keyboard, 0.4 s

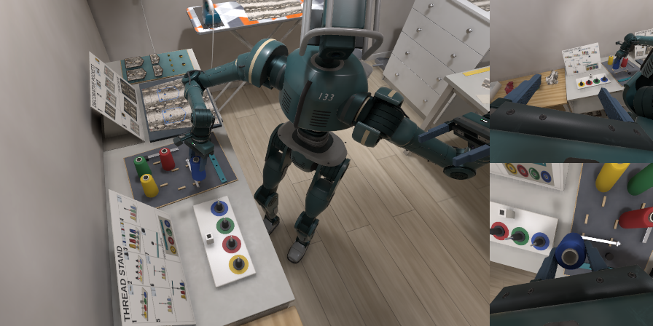R -169 897 696, -17 97 -17, -72 0 69, 49. L 472 530 464, -91 33 -26, -13 38 92, 110. Base. Camera 1080, 1 79 62, 100 -1 0

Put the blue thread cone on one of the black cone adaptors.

R> d66 r5 s75 q18 x10
